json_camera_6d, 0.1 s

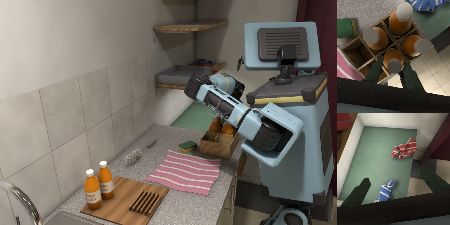R 522 -291 1760, 3 52 86, 100 -2 -2, 110. L 327 44 1465, -5 82 57, 96 -12 26, 46. Base. Camera 1659, -2 -93 -36
{"right": {"position": [0.522, -0.291, 1.760], "rotation": [-0.001, -0.856, 0.517, 1.000, -0.017, -0.025], "gripper": 0.110}, "left": {"position": [0.327, 0.044, 1.465], "rotation": [-0.281, -0.557, 0.782, 0.958, -0.119, 0.259], "gripper": 0.046}, "base": [0.000, 0.000, 0.000]}

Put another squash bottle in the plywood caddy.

{"right": {"position": [0.522, -0.291, 1.760], "rotation": [-0.002, -0.856, 0.516, 1.000, -0.016, -0.022], "gripper": 0.110}, "left": {"position": [0.321, 0.021, 1.448], "rotation": [-0.280, -0.558, 0.781, 0.958, -0.119, 0.259], "gripper": 0.049}, "base": [0.000, 0.000, 0.000]}
